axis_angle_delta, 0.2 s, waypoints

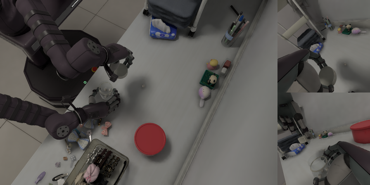R 560 -194 41, -25 84 -49, 93 34 11, 55, tips 16 7 140, 21 76 141, 4 76 141, -13 72 136, -27 71 121. L 594 -123 149, 1 0 -100, -21 -98 0, 52, tips 16 -7 140, 24 -74 141, 7 -74 141, -10 -36 58, -23 -36 52. Camera 847 -444 913, -17 33 -93, 86 51 2

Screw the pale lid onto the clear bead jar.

right position: 0.0 0.0 0.0; gripper: 4.0; thumb: 0.0 1.6 -0.2; index: -0.1 -1.1 -0.2; middle: 0.0 -0.7 -0.1; ring: 0.0 -0.3 -0.1; little: 0.0 0.0 0.0
left position: -2.8 -5.8 -0.4; rotation: 0.01 0.06 1.00 10.2; gripper: 3.7; thumb: 0.1 -1.6 -0.1; index: -0.1 0.9 -0.2; middle: 0.0 0.8 -0.2; ring: 0.0 0.1 0.0; little: 0.0 0.1 0.0
